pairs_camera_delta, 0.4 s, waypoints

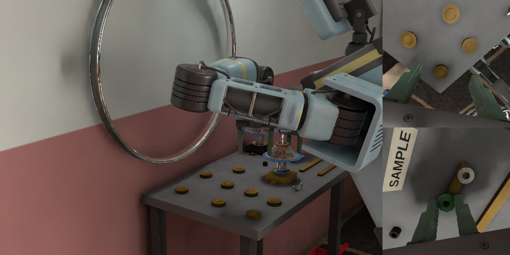R 376 92 1884, 0 97 26, 100 1 -4, 25. L 182 64 1464, 1 96 27, 99 3 -13, 70. Base. Camera 620, -1 -97 -26

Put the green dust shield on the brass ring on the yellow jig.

R: position x=-44 y=-83 z=-131 rotation rx=-0.2 ry=+0.2 rz=-0.5 grip=-12 | L: position x=+0 y=+0 z=+0
